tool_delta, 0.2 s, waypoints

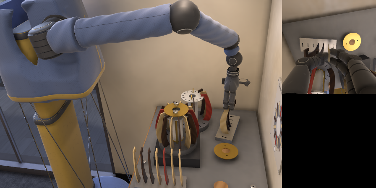R 385 868 1279, -3 100 -4, -45 -5 -89, 0, tips 0 -11 175, 15 10 178, -15 11 177. Base. Camera 1071, -5 51 86, 100 10 0

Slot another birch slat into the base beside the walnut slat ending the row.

R500499484500500500500t500527484i500478489m500478489 B500500500
